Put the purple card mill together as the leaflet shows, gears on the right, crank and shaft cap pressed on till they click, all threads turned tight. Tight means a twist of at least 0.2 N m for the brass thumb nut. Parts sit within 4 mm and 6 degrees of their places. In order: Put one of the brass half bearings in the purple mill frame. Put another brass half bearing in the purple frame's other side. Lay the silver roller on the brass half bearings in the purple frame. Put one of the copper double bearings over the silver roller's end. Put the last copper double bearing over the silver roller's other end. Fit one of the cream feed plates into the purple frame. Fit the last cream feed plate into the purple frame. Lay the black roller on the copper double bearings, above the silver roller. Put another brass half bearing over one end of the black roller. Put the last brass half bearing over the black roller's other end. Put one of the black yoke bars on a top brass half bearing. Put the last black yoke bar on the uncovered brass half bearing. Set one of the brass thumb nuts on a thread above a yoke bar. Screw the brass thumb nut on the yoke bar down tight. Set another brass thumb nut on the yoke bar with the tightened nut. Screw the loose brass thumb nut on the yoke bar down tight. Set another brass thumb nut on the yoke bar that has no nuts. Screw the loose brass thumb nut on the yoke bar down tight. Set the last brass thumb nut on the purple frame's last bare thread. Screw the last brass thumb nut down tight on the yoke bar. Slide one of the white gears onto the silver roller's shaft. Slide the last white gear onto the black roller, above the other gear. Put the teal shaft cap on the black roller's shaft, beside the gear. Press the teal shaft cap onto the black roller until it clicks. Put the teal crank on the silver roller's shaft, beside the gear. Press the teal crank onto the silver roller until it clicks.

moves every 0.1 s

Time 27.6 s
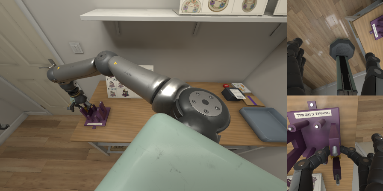C547 R393650351497600498400497503015t500483644i523580644m500515646r477580645e465555338 L361586273500600500560500580126t500576645i523426647m500426647r477426647e393503204 E446548

R503519499500499500500e493511493
R503512499
R502504499
hold
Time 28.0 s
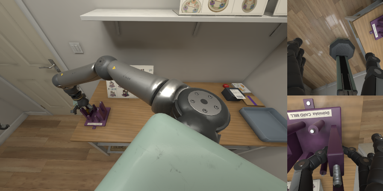C547 R393657351497600498400497502015t500483644i523580644m500515646r477580645e464558337 L361586273500600500560500580126t500576645i523426647m500426647r477426647e393503204 E446548

hold
R502499500500501500500t500513495i500499500m500479491
Rt500504499m500493498
Rt500499500i500501500m500501500
Ri500501500
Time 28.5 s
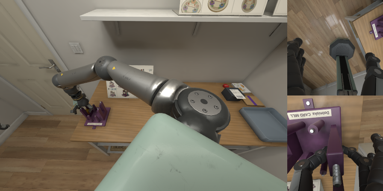C547 R393657351497600498400497503018t500482645i523580644m500517647r477580645e464558337 L361586273500600500560500580126t500576645i523426647m500426647r477426647e393503204 E446548

Rt500499500
R502497499m500500499
R502486499t500497500m500502500
R502472499t500492500i500507496m500507500r500508496
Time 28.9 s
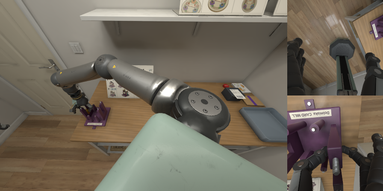C547 R393653351497600498400497503021t500480645i523580644m500519647r477580645e464556337 L361586273500600500560500580126t500576645i523426647m500426647r477426647e393503204 E446548

R502459499i500512493m500508500r500513492
R503453499500499500500i500517489m500506500r500516490
R507451501i500515489m500502500
R515457502r500510492
